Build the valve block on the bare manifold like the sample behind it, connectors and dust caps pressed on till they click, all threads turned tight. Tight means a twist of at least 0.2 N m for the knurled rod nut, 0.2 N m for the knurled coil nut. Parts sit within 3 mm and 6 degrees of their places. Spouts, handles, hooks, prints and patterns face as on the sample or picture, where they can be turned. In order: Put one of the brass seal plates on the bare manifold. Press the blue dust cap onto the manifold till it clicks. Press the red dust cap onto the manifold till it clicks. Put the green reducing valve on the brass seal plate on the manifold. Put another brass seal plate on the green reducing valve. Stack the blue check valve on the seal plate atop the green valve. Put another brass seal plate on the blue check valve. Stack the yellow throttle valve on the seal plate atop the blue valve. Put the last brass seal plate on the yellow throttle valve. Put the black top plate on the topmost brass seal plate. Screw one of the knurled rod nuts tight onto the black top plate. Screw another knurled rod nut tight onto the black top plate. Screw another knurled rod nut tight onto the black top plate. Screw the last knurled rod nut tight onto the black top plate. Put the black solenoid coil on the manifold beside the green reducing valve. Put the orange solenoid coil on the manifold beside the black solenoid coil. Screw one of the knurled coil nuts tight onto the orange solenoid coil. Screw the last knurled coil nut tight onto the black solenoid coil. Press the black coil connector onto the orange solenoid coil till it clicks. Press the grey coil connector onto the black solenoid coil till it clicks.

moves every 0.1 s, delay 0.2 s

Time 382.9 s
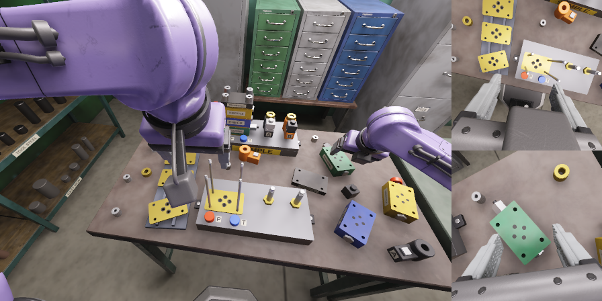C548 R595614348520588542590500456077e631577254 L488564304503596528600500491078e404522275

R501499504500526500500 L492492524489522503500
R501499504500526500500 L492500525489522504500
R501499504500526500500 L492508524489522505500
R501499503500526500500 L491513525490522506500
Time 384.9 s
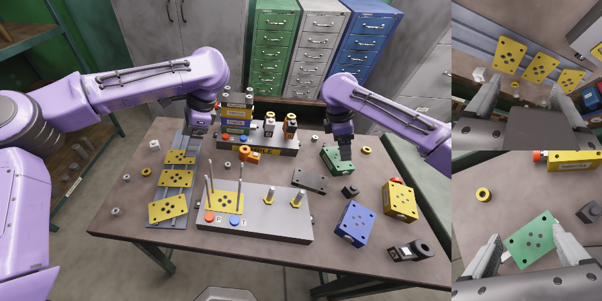C548 R596613353544588485467500406077e608564285 L471601345465593492522500402078e419549304

R497499503500525500500 L494537517500513507500
R497500503500525500500e481497512 L496526511501510505500
R497500503500526500500 L498515507
R497500504500526500500
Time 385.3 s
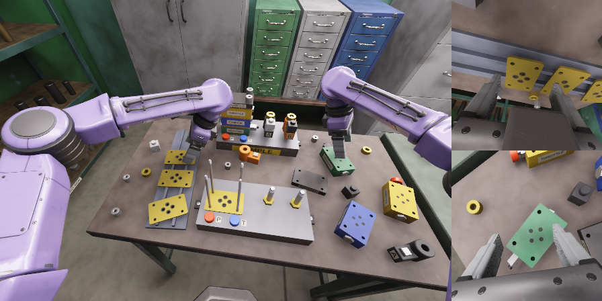C548 R595614354538588472441500419077e602561289 L469615352454589498503499400078e422559308

R496500504501526500500
R496500504501525500500
R496501504500525500500
R497501504500525500500
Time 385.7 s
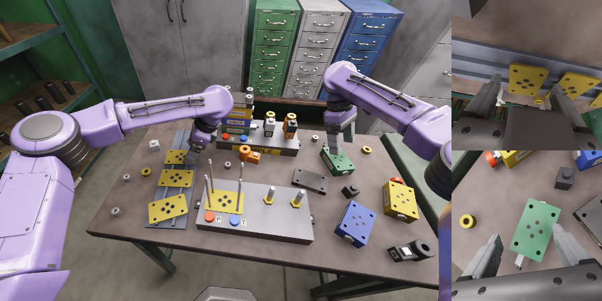C548 R594613355528588463420500440077e596560293 L468618353453588500499500400078e423561309

R496502505500526500500
R496502505500525500500
R496503505500523500500
R497505504500520500500
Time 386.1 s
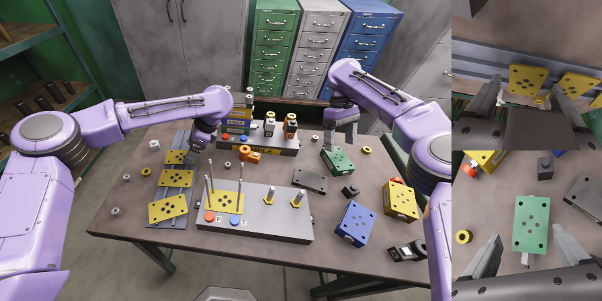C548 R593614357516588456406500465077e589561297 L468618353453588500499500400078e423561309

R498504503
R499502501500507500500
hold
R500500500
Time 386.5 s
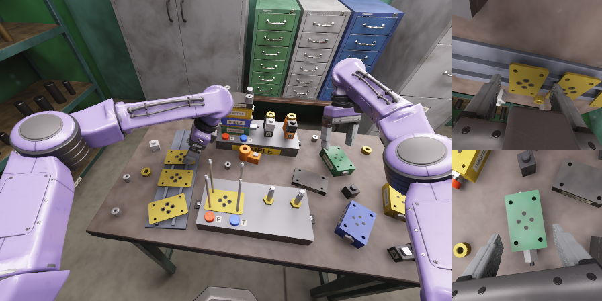C548 R592615358507588454401500485077e583565300 L468618353453588500500500400078e423561309

hold
hold
hold
R500505500
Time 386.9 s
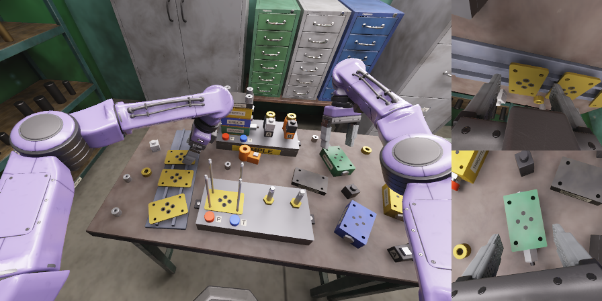C548 R592615358506588454401500486077e582565300 L468618353453588500500500400078e423561309

R501511501
R501518501
R500522501
R500520501
R500517500
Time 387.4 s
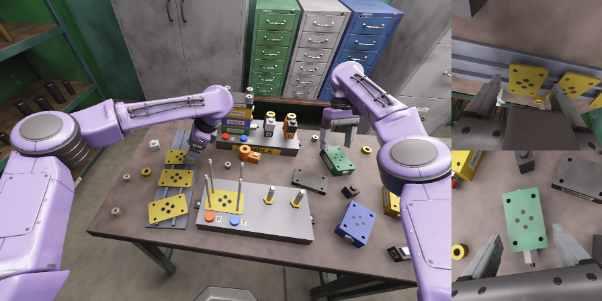C548 R592618358506588453401500486077e581567300 L468618353453588500500500400078e423561309

R500510500
hold
R500502500
R500501500500500500460
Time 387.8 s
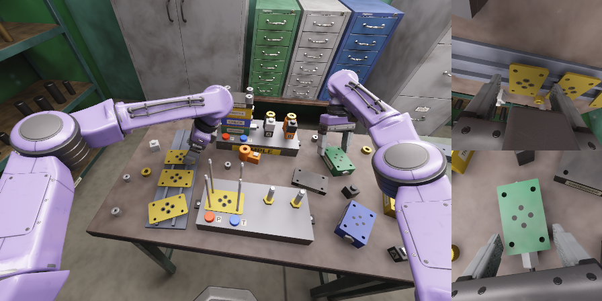C548 R592624358506588453401500486077e581570300 L468618353453588500500500400078e423561309

R500500500500500500460
R500500500500500500460
R500500500500500500490
R499498499500500500490
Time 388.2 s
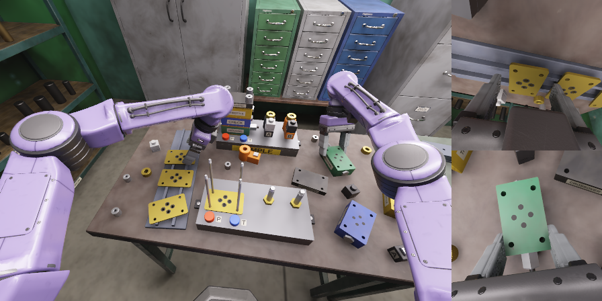C548 R592625358506588454401500486061e581570301 L468618353453588500500500400078e423561309

R497490498500501500490
R494480496500504500500e512485493
R484466490500510500500e521474488
R473457482500516500500e526463484
R464451477500521500500e526456480
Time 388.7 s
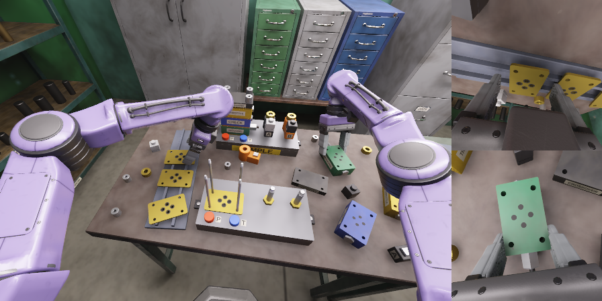C548 R591623358506589454401500487062e583568299 L468618353453588500500500400078e422561309

R460451474499523500500e522457478
R458453474499524500500
R458455474498525500500
R458457474498525500500
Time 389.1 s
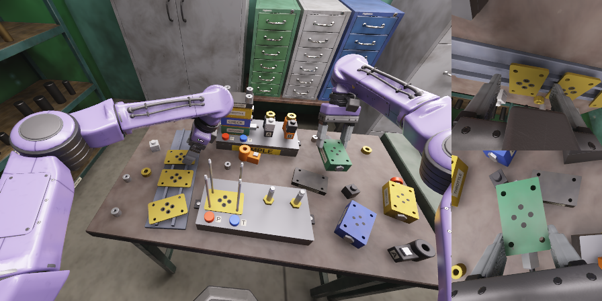C548 R582609352496589455400500508062e592555294 L468618353453588500500500400078e423561309

R458459474498525501500
R458461475499525501500
R458462475499525501500e511475476
R459464476499525501500
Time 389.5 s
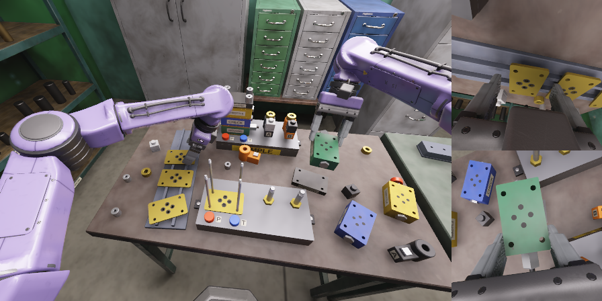C548 R568596344484589457406500534062e596544286 L468618353453588500500500400078e423561309

R459465476499525501500
R459467476499525501500
R458469476499525501500
R458471476499525501500
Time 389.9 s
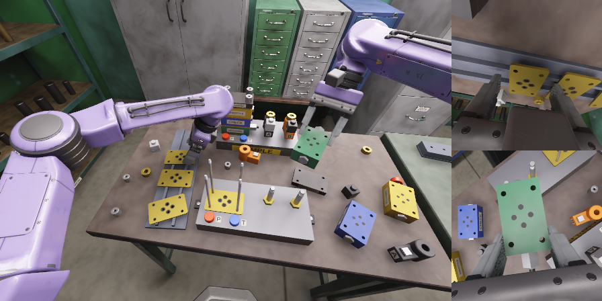C548 R555585337473589463419500559062e600536278 L468618353453588500500500400078e423561309

R459473476499524501500e504482476
R460476477499524501500
R460478477499525501500
R460481478499525501500
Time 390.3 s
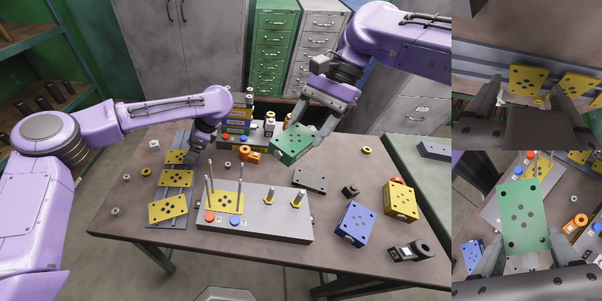C548 R542576329464589472439500579062e601528270 L468618353453588500500500400078e423561309

R460484477500525501500
R460488477500525501500
R460491478500525502500e494484477
R461496478500525502500
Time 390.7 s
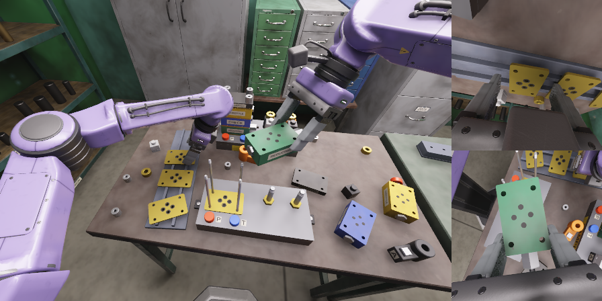C548 R529571322458589483463500593062e601523262 L468618353453588500500500400078e423562309

R462501478500524502500
R463507479500523501500
R466512481500521501500
R474513485499517501500
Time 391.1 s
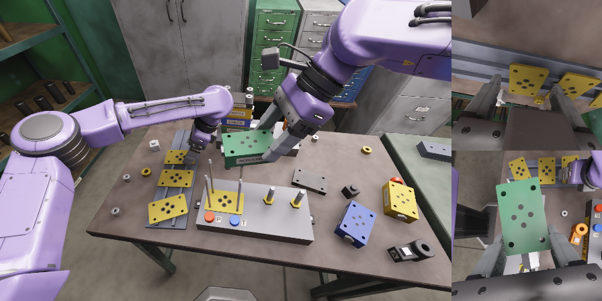C548 R517570315454589496490499599062e598517254 L468618353453588500500500400078e423561309

R482511490500513502500
R490506495
hold
R499499498500501501500
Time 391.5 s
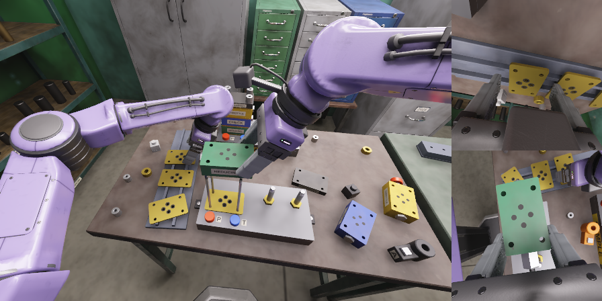C548 R508574309454589505510500599062e593512249 L468618353453588500500500400078e423561309

hold
hold
hold
R500498500
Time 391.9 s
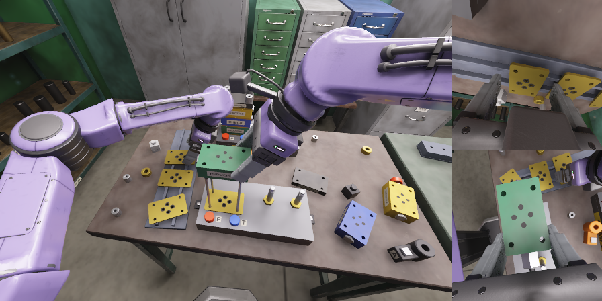C548 R506575309454589506513500599062e592511248 L468618353453588500500500400078e423561309

hold
R499497500
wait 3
R500501499
R500504499
R500507499
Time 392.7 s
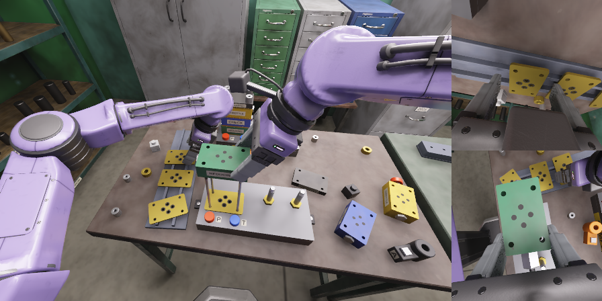C548 R506575309454589506513500599062e591511248 L468618353453588500500500400078e423561309

R500509499
R501509499
R500509499e503503504
Re503502503
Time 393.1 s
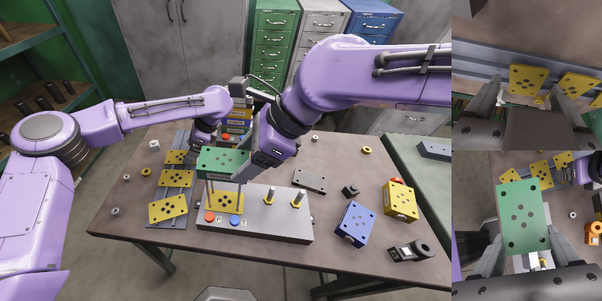C548 R506577309454589507513499599062e591511249 L468618353453588500500500400078e423561309

R500502499
hold
hold
R500498500500500502500
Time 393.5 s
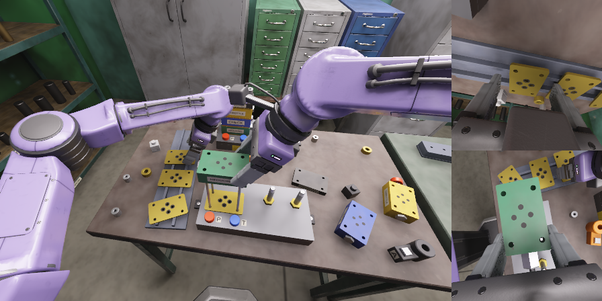C548 R506580308454589507513499599062e592511250 L468618353453588500500500400078e423561309

hold
hold
hold
R500507499501500500500
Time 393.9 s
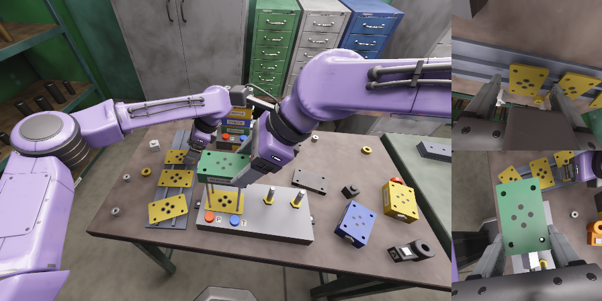C548 R506581309453588506513500599062e592512250 L468618353453588500500500400078e423562309

R500518500
R500534500
R500545500e495505518
R500552500e494506522
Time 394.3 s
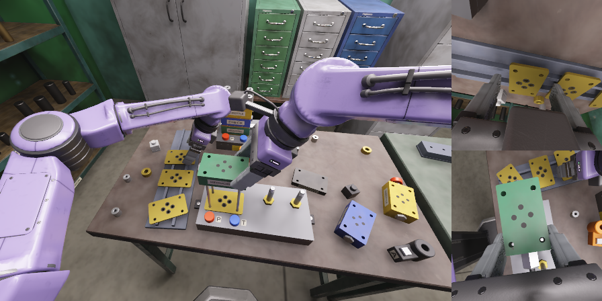C548 R506584309454588507513499599062e592512251 L468618353453588500500500400078e423562309

R500553500e493507525
R500548499e492508524
R501541499e492508521
R501531499e494507517
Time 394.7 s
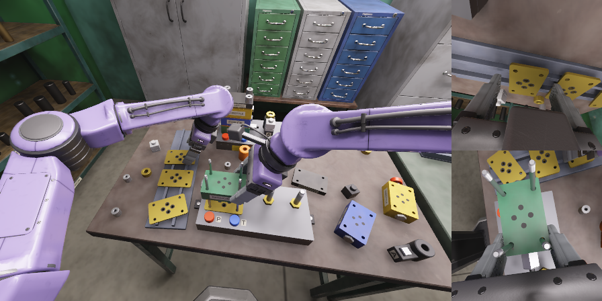C548 R506601309454588507513499599062e589513257 L468618353453588500500500400078e423562309

R500522499e496505513
Re498504508
R500504499
hold
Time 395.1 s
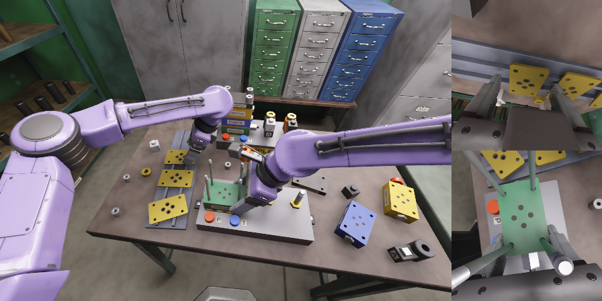C548 R506612309454588507513499599062e586515263 L468618353453588500500500400078e423562309

hold
hold
R501498500500500500500 L500505499
L500510499e498510501
L500513499
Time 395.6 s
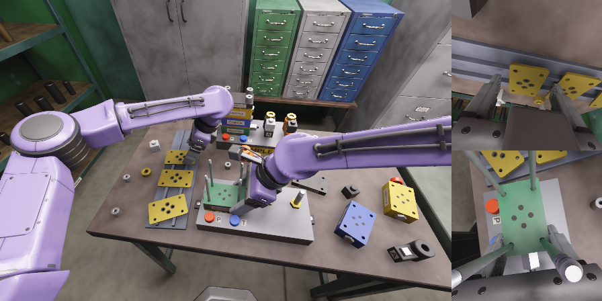C548 R506613309454588507513499599062e586515264 L468618353453588500500500400078e423562309

L500512500
L500508500
hold
hold
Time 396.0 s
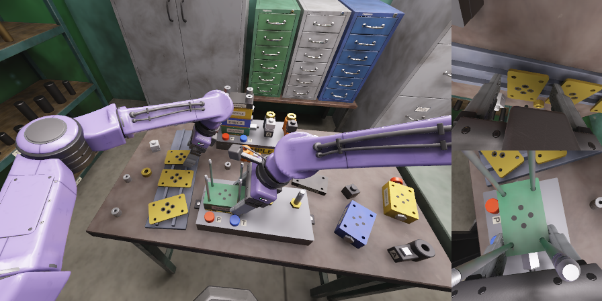C548 R506613309454588507513499599062e586515264 L468621353453588500500500400078e422564309

R499500499500500500510 L500501499500500500460
R499500499500500500507 L500500499500500500460
L500500499500500500460
R500501500 L500500500500500500490
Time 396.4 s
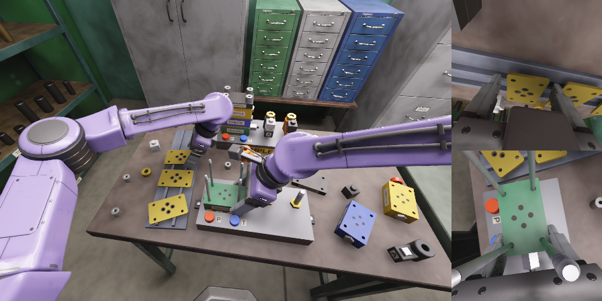C548 R506613309454588507513499599067e586515264 L468622353453588500500500400069e422565310

R502499500 L500499500500500500490
R507492499 L500491500500500500490
R515483498 L500480500
R525472496500498500500 L502462498
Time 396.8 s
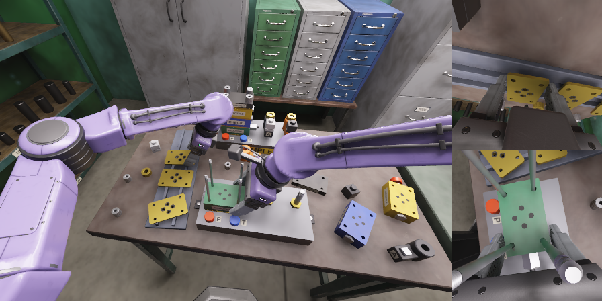C548 R506612309454588507513499599069e586515264 L468622353453588500500500400061e422565310

R535463495500496500500e539506468 L504447496
R545460494500490500500e549515467 L507437492
R554461494500483500509e554525470 L510434488500501500500e512447484
R560470495500478500500e558540479 L514435483e516445480
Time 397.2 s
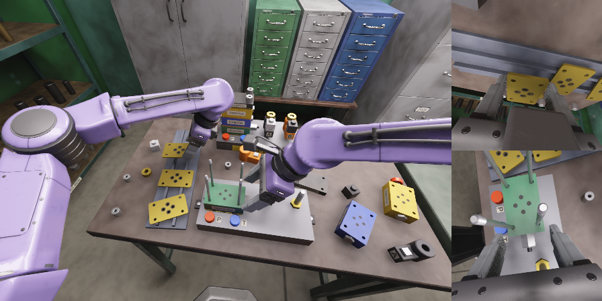C548 R515603308454588506511499599069e594515257 L469611352453589500499500400061e423558308

R564480495499475500500e559553487 L519438478500502501500e520443475
R567492495499475499500e556562493 L524444471500502501500e523448474
R569502496500474499500e548564495 L529449466500503501500
R570511496500475499500e537556492 L534458460500503500500
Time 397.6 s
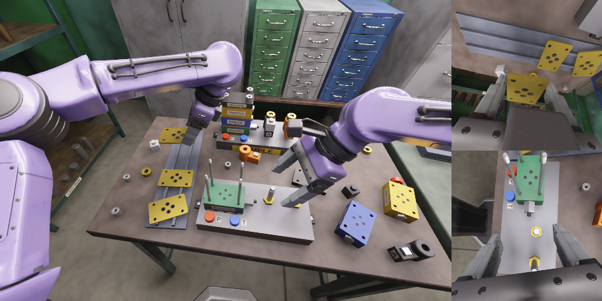C548 R533594306453588495487499599078e613526249 L474590347454589501498500400061e427541303

R569518496500474499500e526546491 L537465456499504500500
R569524496499474499500e519537491 L540475452499504500500
R568528495499474499500 L541483450499504501500
R568532496499475499500 L542492449500504501500
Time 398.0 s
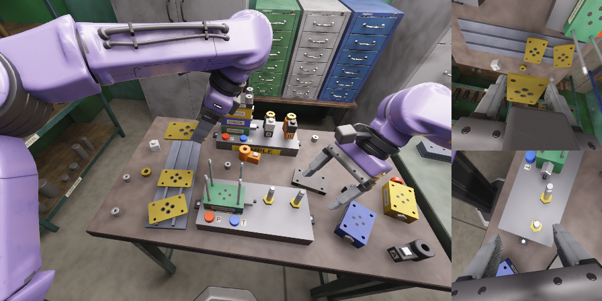C548 R555597305456588482460499592078e626545246 L484576334454589503494500400061e434528295

R565535496500476499500 L542499449500504500500
R558534496500478499500 L537506454500504500500
R549530496500481499500 L531510462e522497494
R537524497500486499500 L522512472500502500500
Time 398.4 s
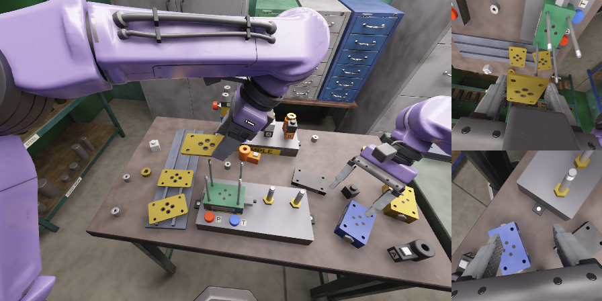C548 R576607304463588471437499578078e630555244 L498574318453588505490500401061e443521288

R527518498500490499500 L515511482
R516511499500494499500 L508508490500501500500
hold
hold
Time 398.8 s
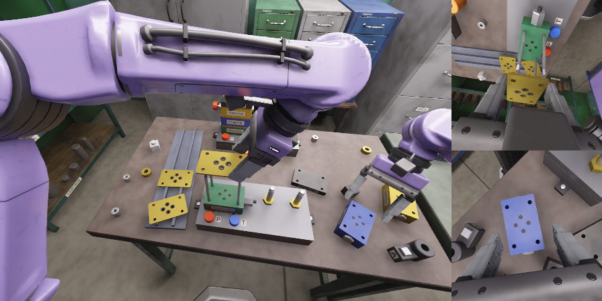C548 R588615303468588466426499567078e632559243 L505578309454588506487500401061e449520286

hold
hold
L500502500
L500505500
L500508500
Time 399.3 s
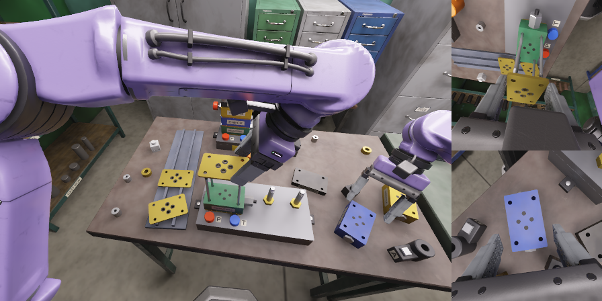C548 R590615303469588465424499565078e632559243 L506578309454588506487500401061e450521287

L500510500
L500510500
L500510500
L500507500
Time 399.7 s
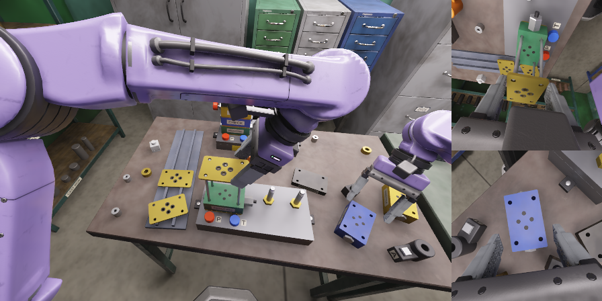C548 R590615303469588465424499565078e632559243 L506581309454588506487500401061e450522288

hold
hold
hold
L500509499
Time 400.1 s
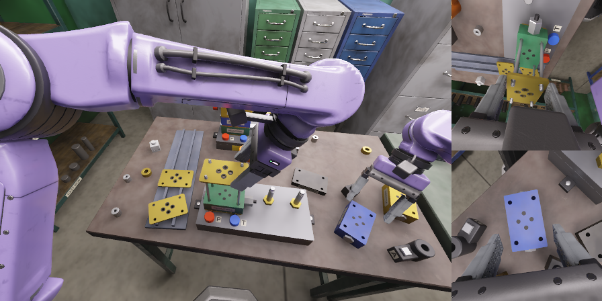C548 R590615303469588465424499565078e632559243 L506584309454588506487500401061e450523289

L500521499e501511510
L500536499500499501500e501518517
L500546500
L500548500
L500544499500500500500
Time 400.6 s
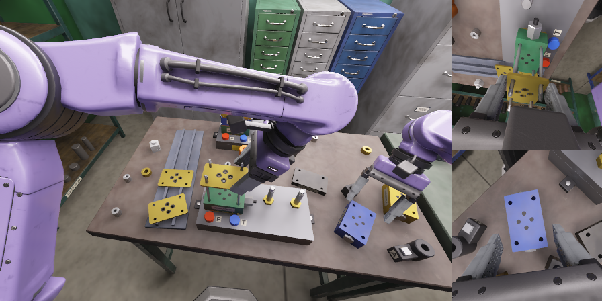C548 R590615303469588465424499565078e632559243 L506589309454588506487500401061e450525292

L500534499
L500524499
L500513499e500510507
Le499506504
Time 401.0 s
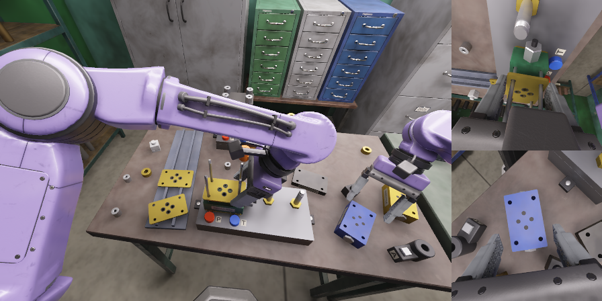C548 R590615303469588465424499565078e632559243 L506604309453588506488500401061e452532297

hold
L499500500
hold
hold
